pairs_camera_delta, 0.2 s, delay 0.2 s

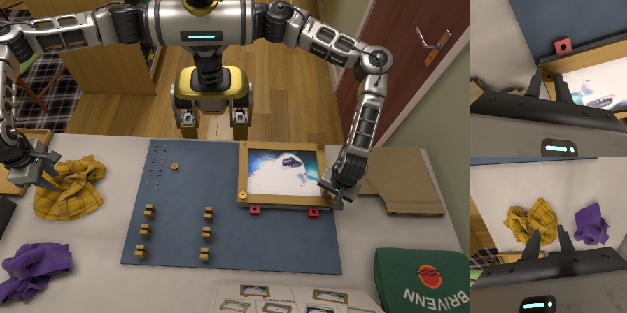R -506 65 759, 0 52 86, 14 85 -51, 33. L 309 135 900, 0 52 86, -84 -47 28, 25. Base. Camera 1726, 0 -52 -86

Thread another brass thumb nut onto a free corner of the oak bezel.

R: position x=+0 y=+0 z=+0 | L: position x=+0 y=+3 z=+4 rotation rx=-1.4 ry=-0.4 rz=+0.2 grip=-25 | base forward=+0 left=+0 turn_left=+0.0
